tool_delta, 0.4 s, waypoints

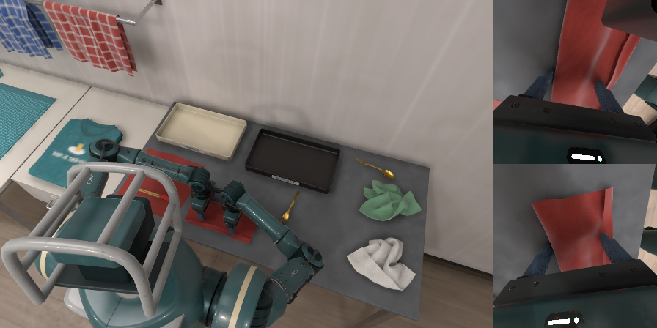R -63 1107 494, 1 100 0, -35 0 -94, 91. L -176 1106 545, 0 100 0, -34 0 -94, 80. Base. Camera 1122, -2 83 56, 100 3 0

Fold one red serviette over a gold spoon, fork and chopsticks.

R500500500500500500494 L500504500500500500494 B500500500
